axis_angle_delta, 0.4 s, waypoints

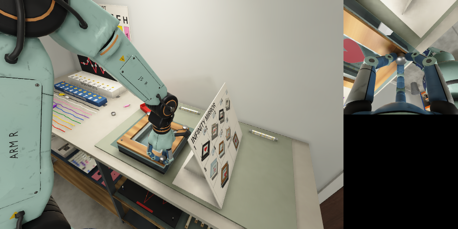R 247 -252 933, -1 0 -100, -91 42 1, 20, tips 0 -18 146, 16 10 146, -15 8 146. Base. Camera -147 -245 1445, 79 -7 -61, -7 -100 3

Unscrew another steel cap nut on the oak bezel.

position: 0.0 0.0 0.1; rotation: 0.00 0.00 1.00 15.4; gripper: 0.5; thumb: 0.0 1.4 -0.7; index: -1.8 -1.1 -1.0; middle: 1.7 -0.9 -1.0
base: 0.0 0.1 0.0
